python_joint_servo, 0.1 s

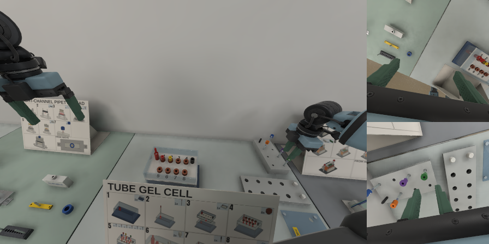R joints 106 82 -92 97 -91 86 -59, 420 -528 976, 0 0 -100, -96 28 0, 30. L joints 129 47 -87 87 -76 109 -137, 504 298 1201, 0 0 -100, 0 -100 0, 110. Torso joints 470. Base. Camera 156 -15 1404, 79 -13 -60, -17 -99 0
right.servo_j([1.851, 1.429, -1.608, 1.686, -1.581, 1.498, -1.030])
right.gripper.move(0.030)
left.servo_j([2.256, 0.813, -1.521, 1.512, -1.325, 1.897, -2.395])
left.gripper.move(0.110)
torso.move(0.470)
base.move(0.000, 0.000, 0.000)

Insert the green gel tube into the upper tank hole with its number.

right.servo_j([1.827, 1.443, -1.611, 1.636, -1.587, 1.473, -1.094])
